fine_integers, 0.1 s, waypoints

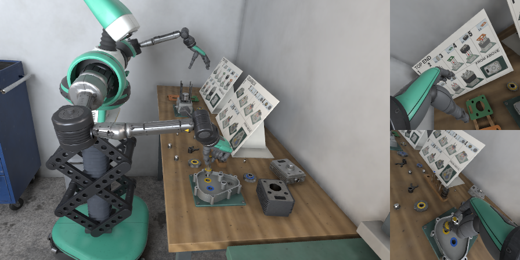R 452 -405 105, -9 20 -97, 84 54 4, 2, tips 15 35 124, 16 59 125, 7 45 63, -10 43 56, -22 42 51. L 502 485 225, 0 -1 -100, -99 -16 0, 96, tips 15 12 123, 21 -106 124, 4 -106 125, -13 -107 122, -28 -104 102. Base. Camera 280 -1146 574, 13 89 -43, 99 -10 10
45226,-40455,10458,-14053,-26009,-2047,175,1540,3508,12412,1573,5861,12541,667,4505,6259,-990,4311,5577,-2186,4175,5053,50215,48546,22504,23829,-20369,37,9600,1511,1198,12309,2107,-10566,12423,400,-10620,12530,-1251,-10689,12155,-2811,-10439,10221,0,0,0

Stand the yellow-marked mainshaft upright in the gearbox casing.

45531,-41021,10225,-15202,-25416,-2163,0,1649,4788,12011,1782,4581,12057,663,4507,6252,-1001,4333,5564,-2113,4077,5125,50290,48539,22532,23771,-20466,12,9600,1511,1198,12309,2107,-10566,12423,400,-10620,12530,-1251,-10689,12154,-2811,-10439,10221,0,0,0
